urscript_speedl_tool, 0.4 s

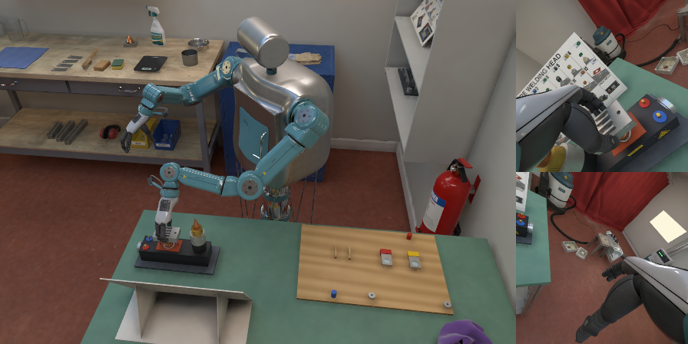R -503 1034 1438, 0 100 0, -83 0 -56, 96, tips 15 -12 123, 21 106 124, 4 106 125. L -345 1139 1047, 0 100 0, 13 0 99, 48, tips 15 -15 124, 24 -78 125, 6 -78 125. Base. Camera 1283, -1 64 77, 100 1 0

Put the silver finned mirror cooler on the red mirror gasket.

speedl(in_tool([0.000, 0.000, 0.000, 0.00, 0.00, 0.00]), a=5) # right
rq_move(0) # right
set_thumb([0.000, 0.000, 0.000]) # right
set_index([0.000, 0.000, 0.000]) # right
set_middle([0.000, 0.000, 0.000]) # right
speedl(in_tool([-0.001, 0.001, 0.023, -0.02, 0.02, 0.02]), a=5) # left
rq_move(165) # left
set_thumb([0.000, 0.000, 0.000]) # left
set_index([0.000, 0.000, 0.000]) # left
set_middle([0.000, 0.000, 0.000]) # left
set_base([0.000, 0.000, 0.000])
